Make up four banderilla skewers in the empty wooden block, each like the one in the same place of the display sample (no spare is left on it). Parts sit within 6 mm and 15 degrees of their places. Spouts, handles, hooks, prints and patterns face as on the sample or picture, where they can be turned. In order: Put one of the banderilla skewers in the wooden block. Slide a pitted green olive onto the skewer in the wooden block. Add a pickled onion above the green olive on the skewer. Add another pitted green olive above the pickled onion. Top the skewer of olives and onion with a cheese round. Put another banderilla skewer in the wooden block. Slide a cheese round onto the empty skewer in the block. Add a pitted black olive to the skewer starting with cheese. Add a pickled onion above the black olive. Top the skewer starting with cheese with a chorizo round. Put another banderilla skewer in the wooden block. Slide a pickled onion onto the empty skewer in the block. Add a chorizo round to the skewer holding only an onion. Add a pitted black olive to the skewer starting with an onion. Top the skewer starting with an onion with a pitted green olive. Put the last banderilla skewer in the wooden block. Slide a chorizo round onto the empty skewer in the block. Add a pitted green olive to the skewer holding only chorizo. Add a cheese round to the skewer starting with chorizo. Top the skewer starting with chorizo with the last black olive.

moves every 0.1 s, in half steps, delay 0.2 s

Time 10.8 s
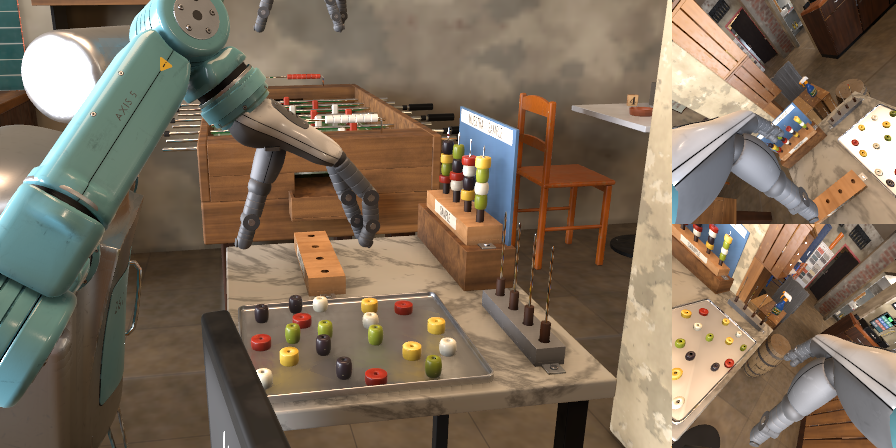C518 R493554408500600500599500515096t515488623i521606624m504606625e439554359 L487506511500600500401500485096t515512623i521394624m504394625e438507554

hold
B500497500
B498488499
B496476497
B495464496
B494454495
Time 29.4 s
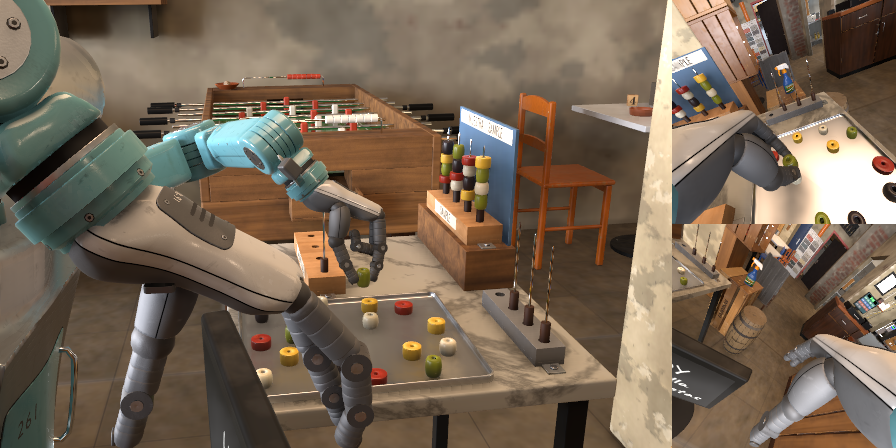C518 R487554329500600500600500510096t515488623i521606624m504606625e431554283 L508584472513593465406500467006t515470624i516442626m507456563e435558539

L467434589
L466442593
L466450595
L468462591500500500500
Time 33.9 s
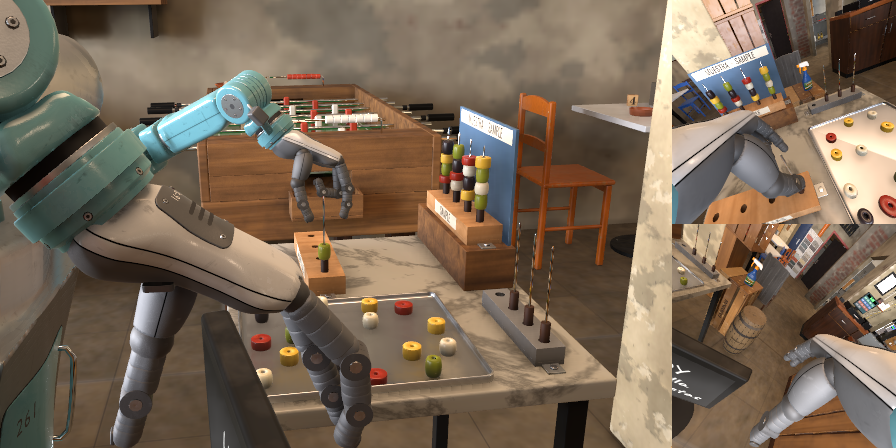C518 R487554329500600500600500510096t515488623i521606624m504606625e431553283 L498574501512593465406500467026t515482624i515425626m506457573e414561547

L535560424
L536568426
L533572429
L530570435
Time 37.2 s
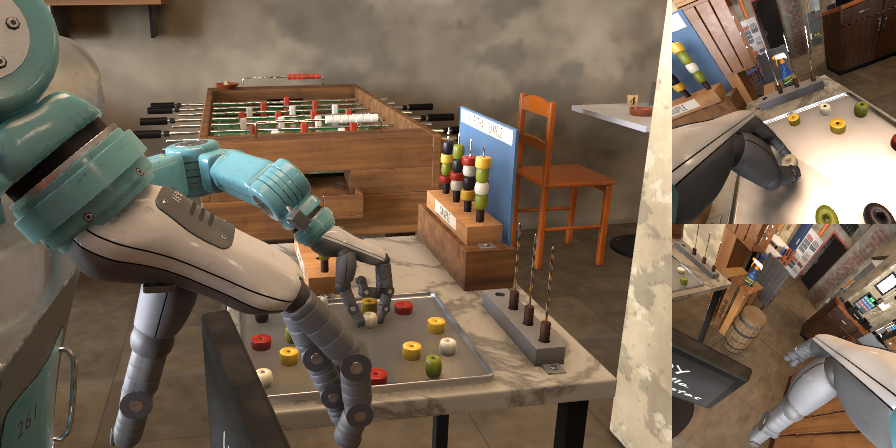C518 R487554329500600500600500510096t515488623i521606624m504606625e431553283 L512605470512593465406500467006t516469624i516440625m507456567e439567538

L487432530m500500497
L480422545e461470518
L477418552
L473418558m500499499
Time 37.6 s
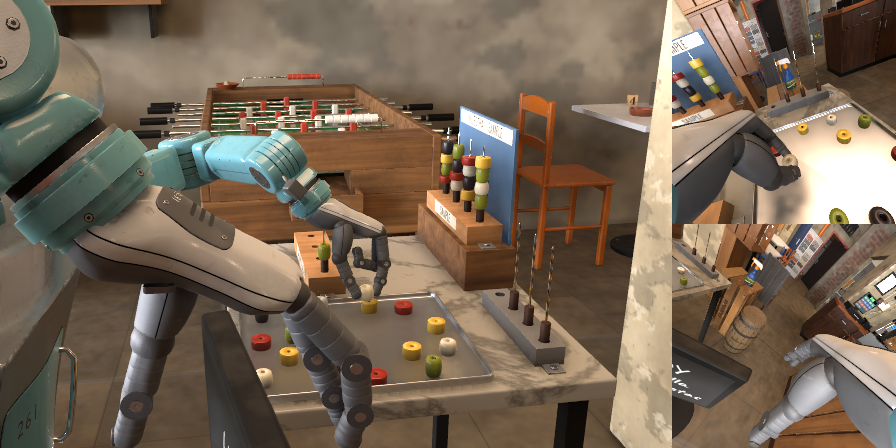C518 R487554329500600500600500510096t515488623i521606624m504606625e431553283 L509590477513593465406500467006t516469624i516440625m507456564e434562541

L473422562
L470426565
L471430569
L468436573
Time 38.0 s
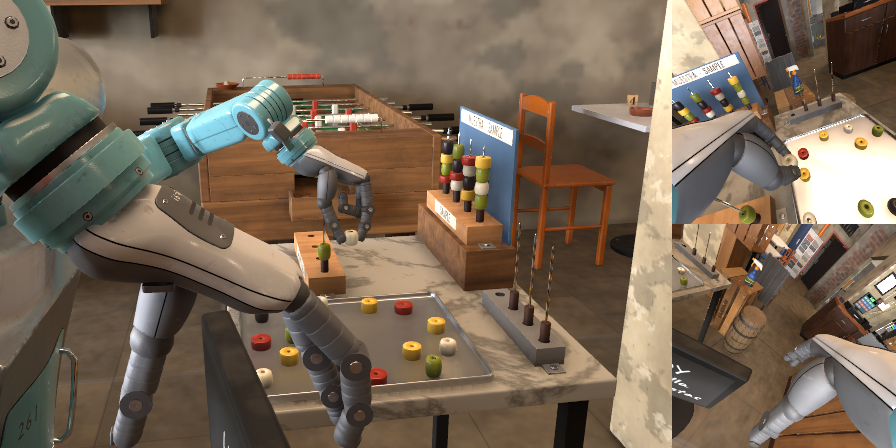C518 R487553329500600500600500510096t515488623i521606624m504606625e431553283 L503574490513593465406500467007t516469624i516440625m507455563e425559544

L465444576
L466456573
L472472566
L480488545
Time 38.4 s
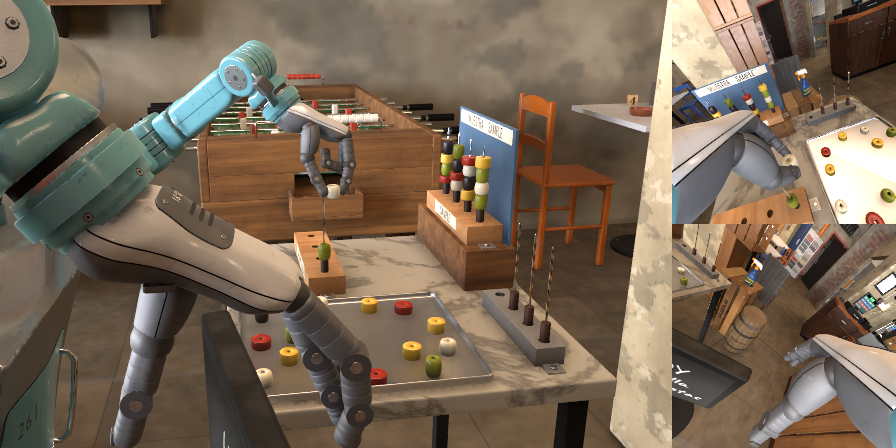C518 R487553329500600500600500510096t515488623i521606624m504606625e431553283 L497563506513593464406500467007t516469624i516440625m507455563e416559547

L491500523
hold
hold
L500502500
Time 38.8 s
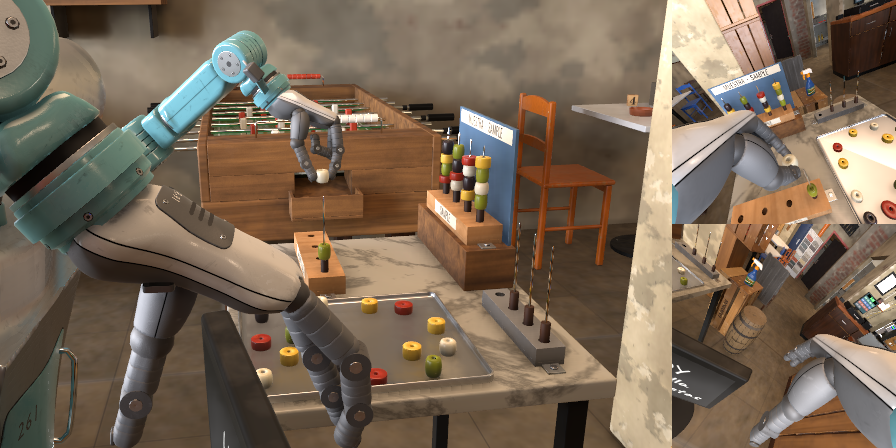C518 R487554329500600500600500510096t515488623i521606624m504606625e431553283 L495563510513593465406500467007t516469624i516440625m507455563e412560548

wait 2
L503506486
L503514476
L503518478
L502518490
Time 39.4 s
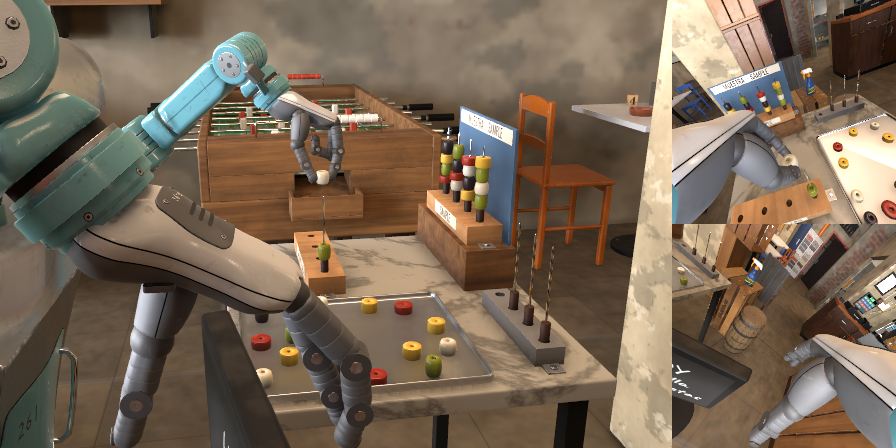C518 R487554329500600500600500510096t515488623i521606624m504606625e431553283 L495564508512593465406500467007t516469624i516440625m507455563e413561548

L500518498
L500520500
L500526500
L500536502
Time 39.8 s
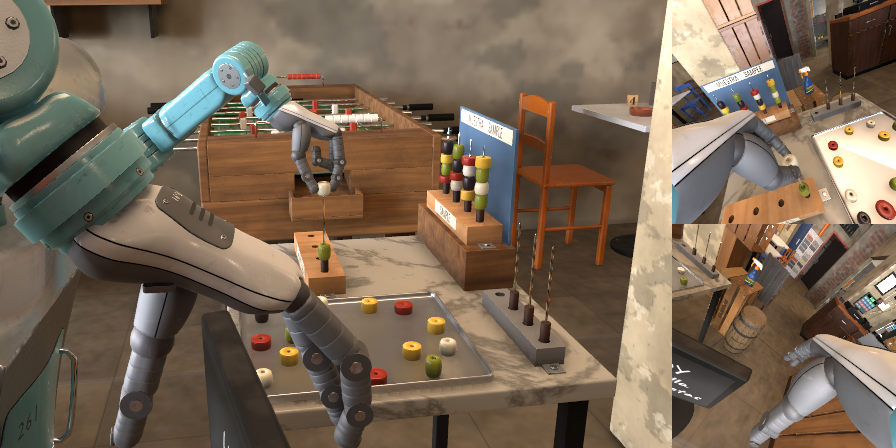C518 R487554329500600500600500510096t515488623i521606624m504606625e431553283 L495568507513593465406500467007t516469624i516440625m507455563e412562548

L500554502
L500568500t499486496
L500574500
L500570500
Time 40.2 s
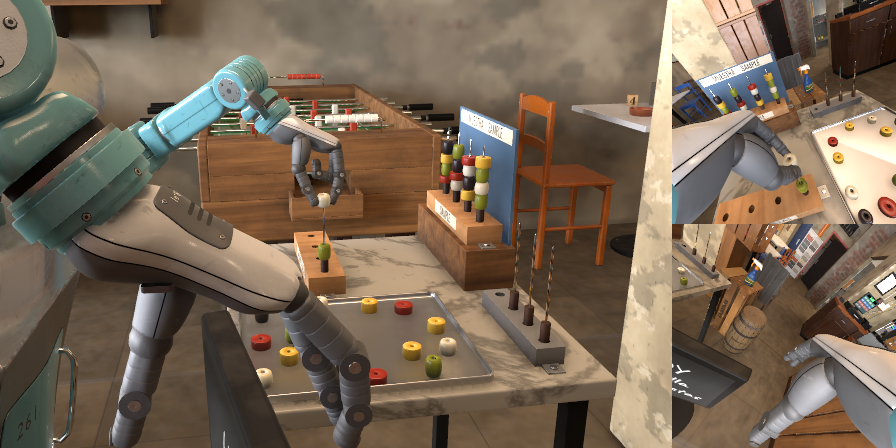C518 R487554329500600500600500510096t515488623i521606624m504606625e431553283 L495575507513593465406501467007t517469624i516441625m507455563e408564549

L500554500
L500538500
L500524500
hold
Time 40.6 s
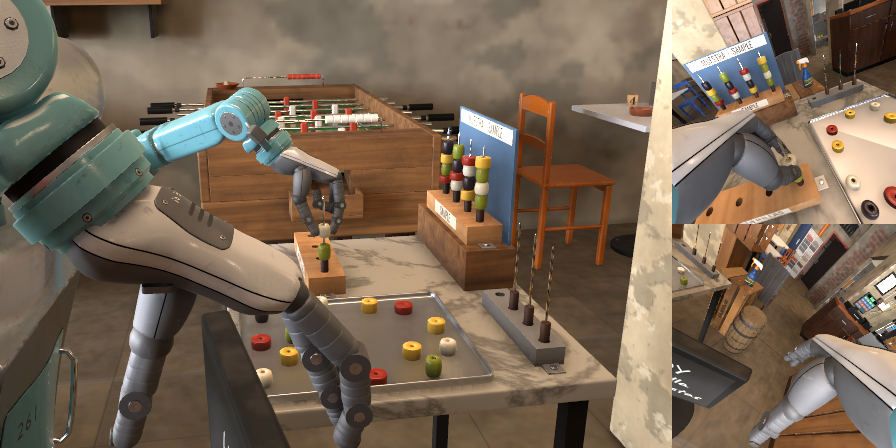C518 R487554329500600500600500510096t515488623i521606624m504606625e431553283 L495586507513593465406501467007t516469624i516441625m507455563e405567549

hold
hold
L500504500t499489497i502510497
L500502500t500496499i501503499
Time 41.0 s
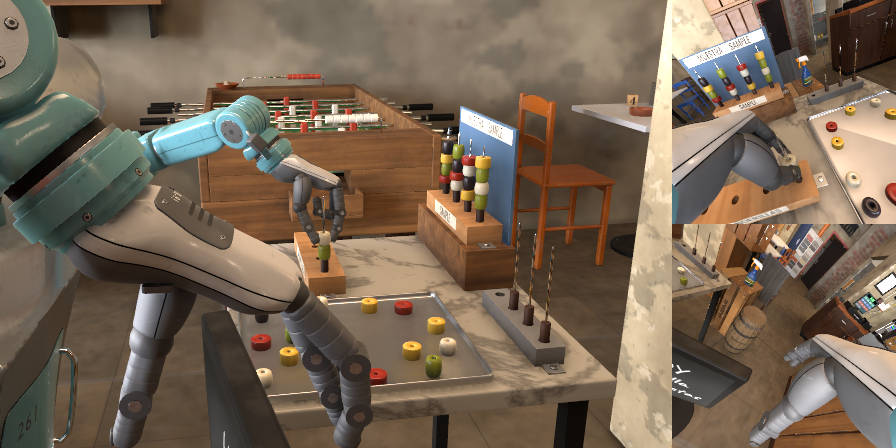C518 R487554329500600500600500510096t515488623i521606624m504606625e431553283 L495588507513593465406500467007t516469624i516441625m507455563e405567549

Lt500501500i500499500
L500500500t500501500
L500498500t500502500i500499500
L502492500t500502500i500498500
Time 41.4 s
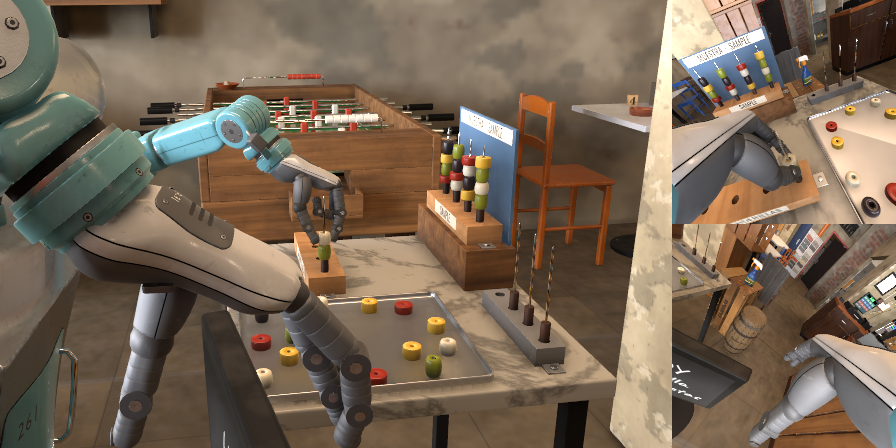C518 R487554329500600500600500510096t515488623i521606624m504606625e431553283 L495588507513593465406500467009t516471624i516439625m507455563e405567549

L502476500500502500500t500505500i500494500m500500502
L500456498500504500500t499510500i499489500m500499504e513486499
L500434490500508500500t499507500m499502507e523476499
L501424478500514500500m499502508e534474495
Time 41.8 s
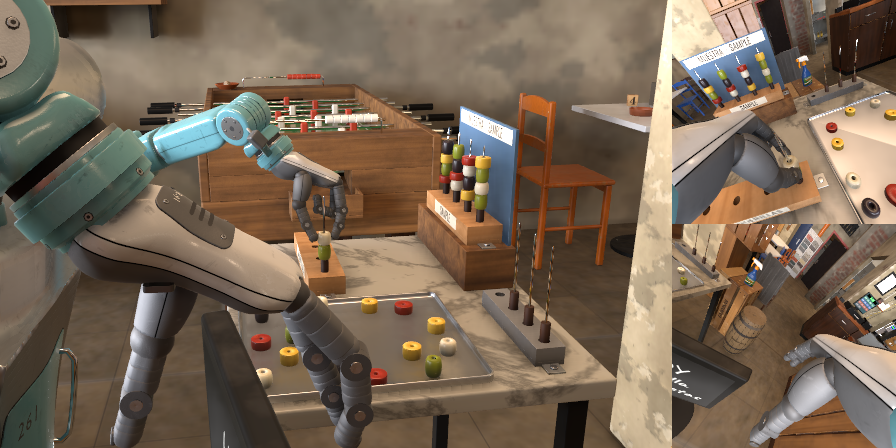C518 R487553329500600500600500510096t515488623i521606624m504606625e431553283 L495584507512593465405500468015t516475624i516434625m507455564e406566549

L503450447500518500500i500498500e542478495
L504488421500518500500i500499500e542484493
L505524411500518500500m500500502e537492491
L504546413500518500500
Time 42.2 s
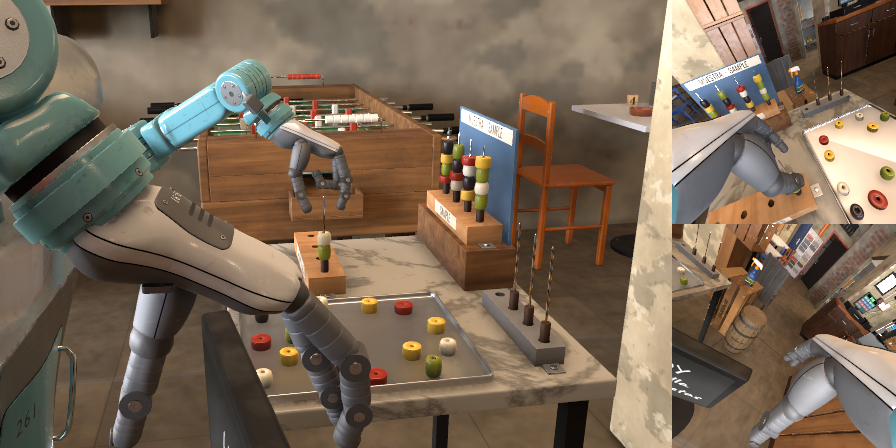C518 R487554329500600500600500510096t515488623i521606624m504606625e431553283 L496573499508593464403500477024t515480624i515426625m506457572e414561547

L503560417500518500500
L503564419498518500500
L504566421498518500500
L504566425500516500500
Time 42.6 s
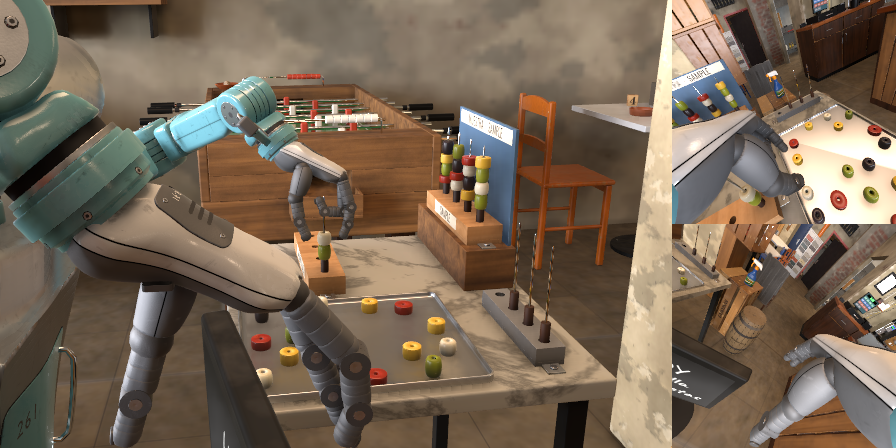C518 R487554329500600500600500510096t515488623i521606624m504606625e431553283 L496584479503593463400500491024t515481624i515426625m506457574e421562546

L503560439500512500500
L501550455498508500500e524508491
L501532476
L500514492
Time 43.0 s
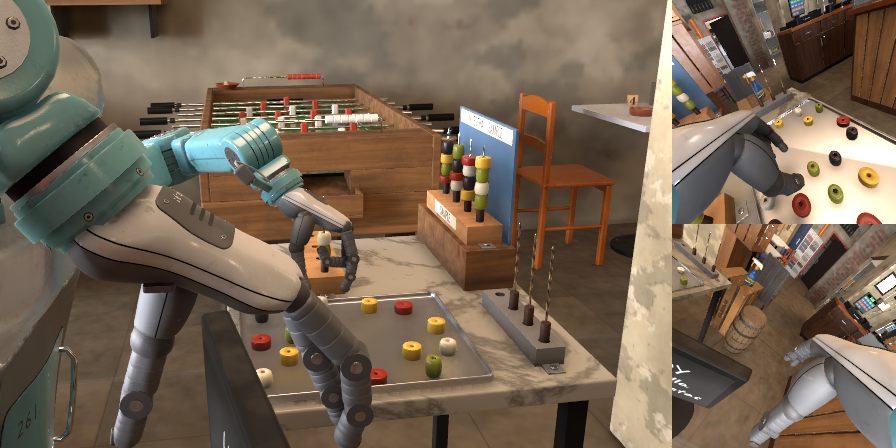C518 R487554329500600500600500510096t515488623i521606624m504606625e431553283 L496595467500593463400500500024t515481624i515426625m506457574e429565543

L500504500
hold
hold
hold
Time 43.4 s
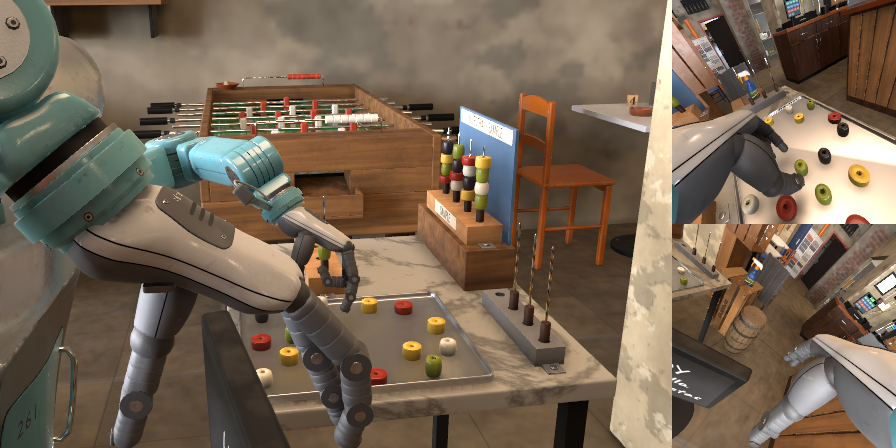C518 R487554329500600500600500510096t515488623i521606624m504606625e431553283 L496598465500593462400500501024t515481624i515426625m506457574e429565543

hold
hold
L500500502
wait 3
L500510492t500495500i500505500
L501518486
L501526484t500495500i500505500
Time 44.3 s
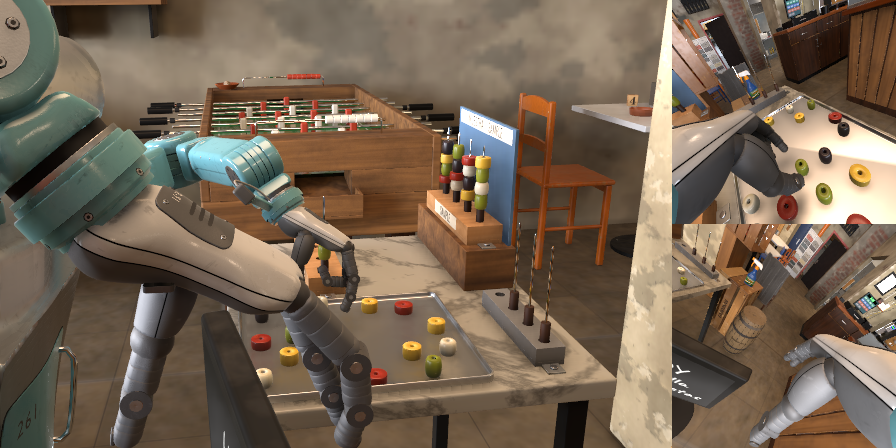C518 R487554329500600500600500510096t515488623i521606624m504606625e431553283 L496598465500593462400500501024t515480624i515426625m506457574e430565543

L501528488t500496500i500505500
L499524494t500496500i500505500
L500516498t500496500i500505500
L500508500t500496500i500505500
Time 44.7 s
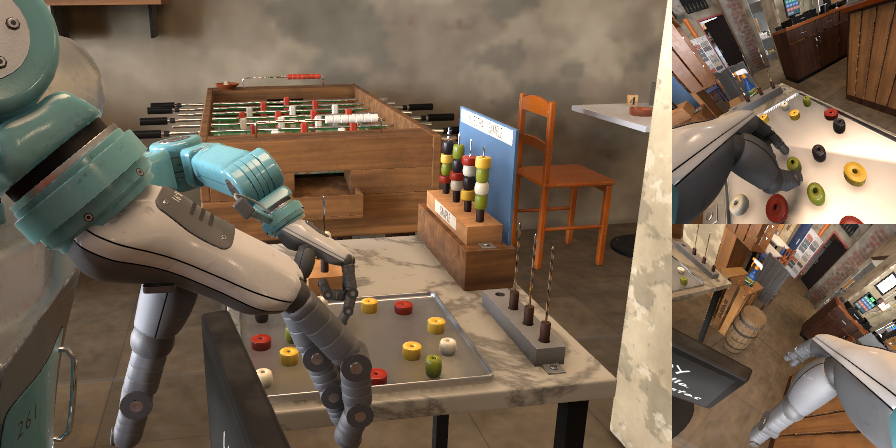C518 R487554329500600500600500510096t515488623i521606624m504606625e431553283 L496604462499593462400500501015t516474624i515432625m506457574e431567542

Lt499496500i500505500
Lt499496500i500505500
Lt500496500i501506500
Lt501496499i501505499
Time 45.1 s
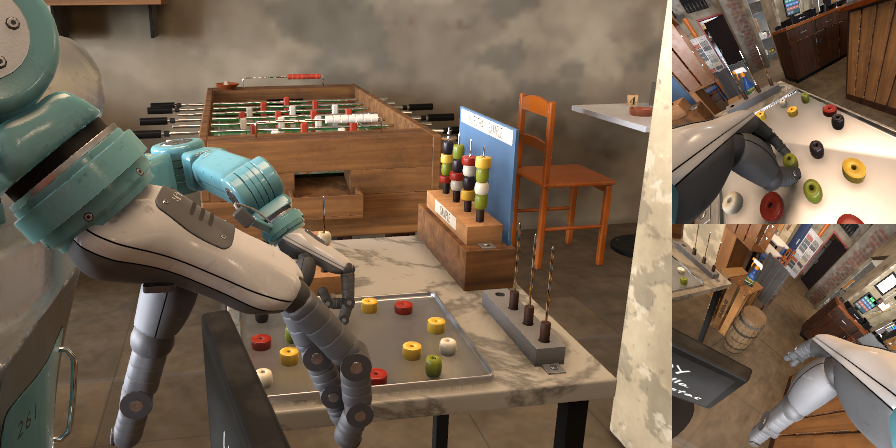C518 R487554329500600500600500510096t515488623i521606624m504606625e431553283 L496605462500593462400500501007t515470625i515438626m506457574e431567542

Lt501491497i501509497m500500498
Lt501487496i502512495m500500497
Lt501487496m500500497
Lt501486496i502513496m500500497
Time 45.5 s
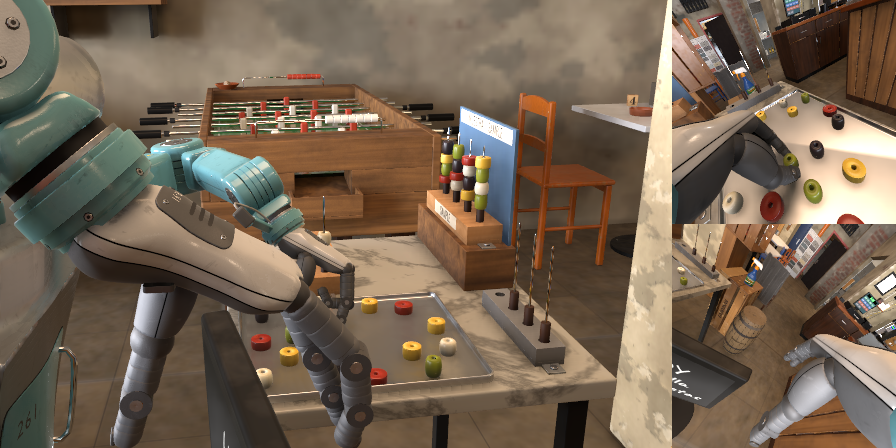C518 R487554329500600500600500510096t515488623i521606624m504606625e431553283 L496605462500593462400500501005t515469624i516440626m506457573e431567542

Lm500500497
Lm500500497
L500490502
L499468506500498500500m500500497
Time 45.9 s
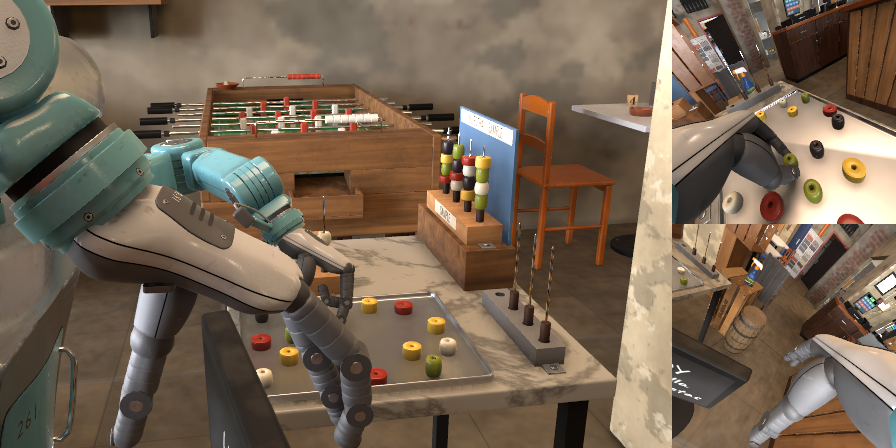C518 R487554329500600500600500510096t515488623i521606624m504606625e431553283 L496605462500593462400500501004t515468624i516441625m506457569e431567542

L500444520500494500500
L500428541502488500500m500500497
L497422561502484500500
L495420573500484500500m500499498
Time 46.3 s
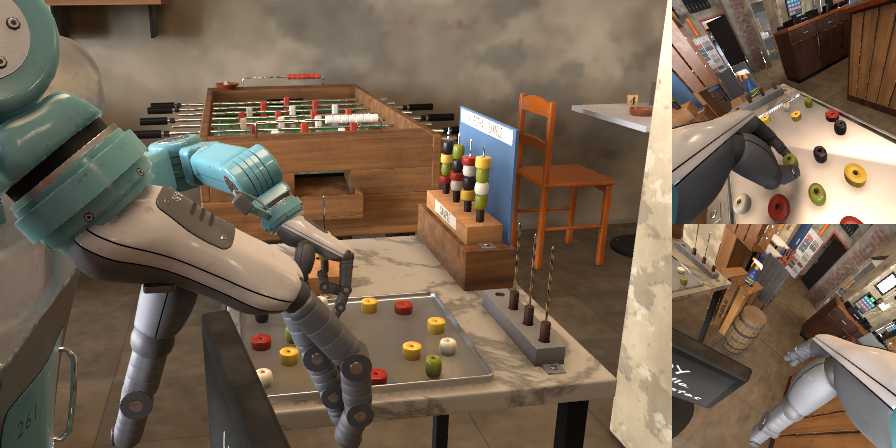C518 R487554329500600500600500510096t515488623i521606624m504606625e431553283 L496597465501593462400500498004t515468624i516441625m506456566e429564543

L494420576500484500500
L496422577500482500500
L496424577500482500500e470482508
L497424579500482500500e476482505
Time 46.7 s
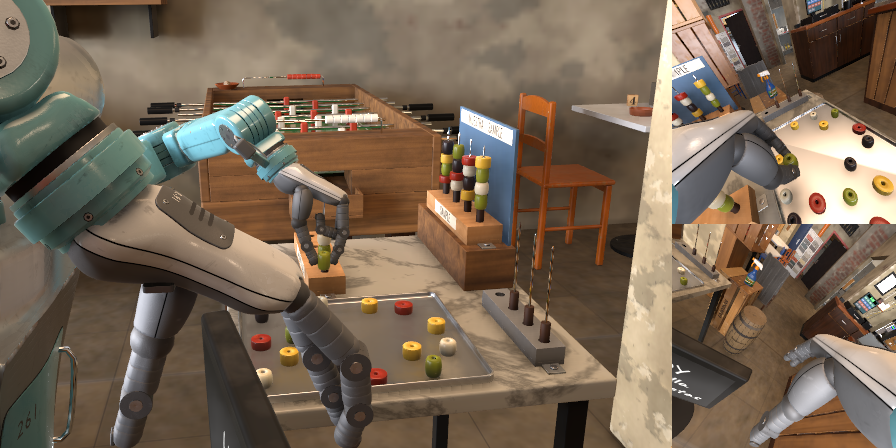C518 R487553329500600500600500510096t515488623i521606624m504606625e431553283 L496581480505593463401500486005t515468624i516441626m506455564e421561546

L497428581500482500500e478484499
L496434585500484500500
L495456583502486500500
L497484573502488500500
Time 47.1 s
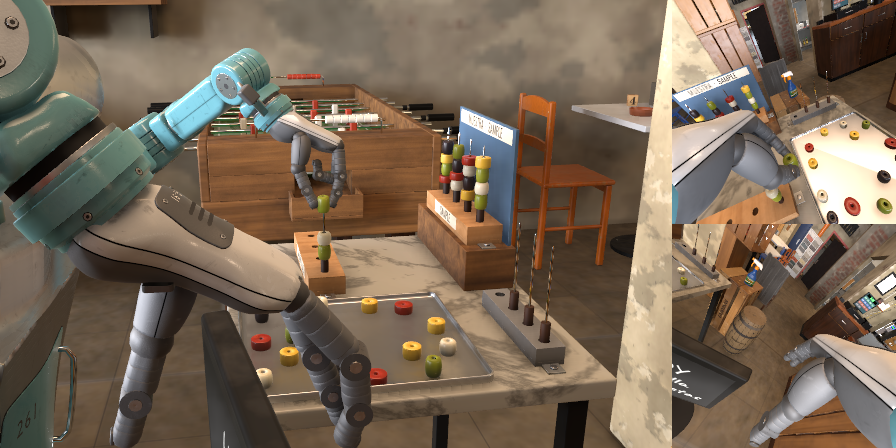C518 R487554329500600500600500510096t515488623i521606624m504606625e431553283 L495565497510593463404500473005t515468624i516441625m506455564e416558547

L497506553
L501512525
L501508506
hold
